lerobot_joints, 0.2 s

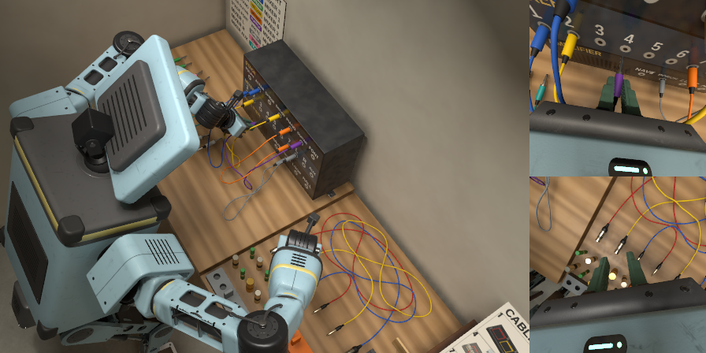R joints -22 119 31 118 102 -43 -1, 474 -305 176, 26 27 -93, 70 -71 -1, 30. L joints 110 38 -105 107 36 -66 87, 607 169 132, 69 2 -72, 2 -100 -1, 13. Torso joints 436. Base. Camera 10 -743 1519, 32 43 -84, 84 -53 5
{"right_j1.pos": -22.5, "right_j2.pos": 119.0, "right_j3.pos": 30.8, "right_j4.pos": 117.9, "right_j5.pos": 101.5, "right_j6.pos": -42.8, "right_j7.pos": -1.5, "right_grip.pos": 27, "left_j1.pos": 109.9, "left_j2.pos": 37.8, "left_j3.pos": -104.9, "left_j4.pos": 106.6, "left_j5.pos": 36.3, "left_j6.pos": -66.2, "left_j7.pos": 87.4, "left_grip.pos": 11, "t1.pos": 436.3, "forward.pos": 0.0, "left.pos": 0.0, "turn_left.pos": 0.0}

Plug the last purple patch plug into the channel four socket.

{"right_j1.pos": -22.5, "right_j2.pos": 119.0, "right_j3.pos": 30.8, "right_j4.pos": 117.8, "right_j5.pos": 101.5, "right_j6.pos": -42.8, "right_j7.pos": -1.5, "right_grip.pos": 27, "left_j1.pos": 109.9, "left_j2.pos": 37.6, "left_j3.pos": -104.7, "left_j4.pos": 105.5, "left_j5.pos": 36.7, "left_j6.pos": -65.3, "left_j7.pos": 86.3, "left_grip.pos": 0, "t1.pos": 436.3, "forward.pos": 0.1, "left.pos": 0.0, "turn_left.pos": 0.0}
